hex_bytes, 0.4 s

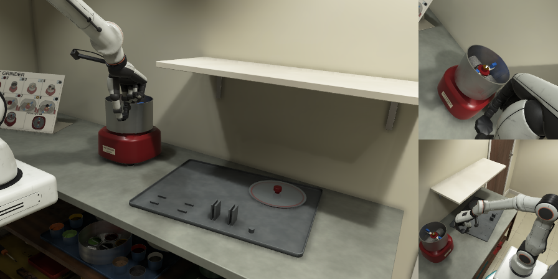R -283 314 1159, 1 100 0, 18 -1 98, 18, tips 21 39 176, 22 93 178, 9 64 89, -15 60 80, -31 59 72. Base. Camera 1355, 2 32 95, 100 -5 0

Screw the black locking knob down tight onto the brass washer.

A80AD65A58127E47DFFA0800800800800800800800800800800800800800800800800800800
